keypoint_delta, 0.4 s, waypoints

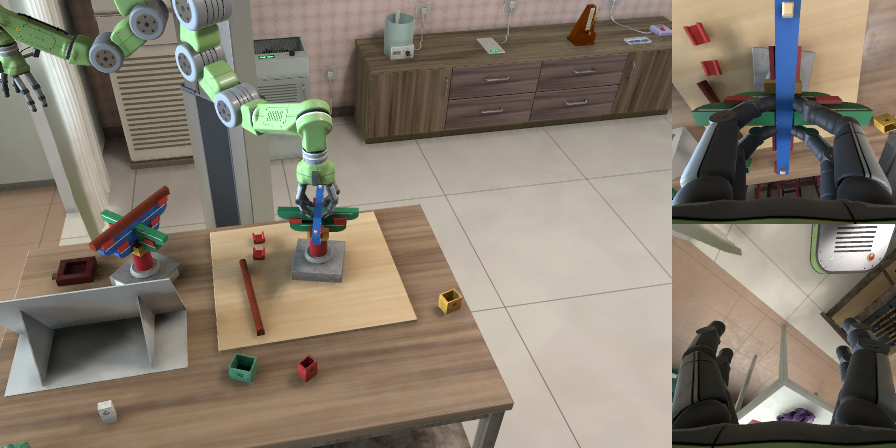R -964 921 1716, 0 100 0, 80 0 -60, 126, tips 18 -74 147, 18 74 147, -18 74 147, -18 -74 147. L -44 956 1206, 2 100 -4, 100 -3 -4, 12, tips 18 15 146, 18 -14 145, -18 -14 145, -18 15 146. Base. Camera 1937, 0 64 77, 100 0 0

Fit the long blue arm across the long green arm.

R500500499i500500500m500500500 L499502499488501501513500502t500480490i500528486m500529485r500470484 B500500500
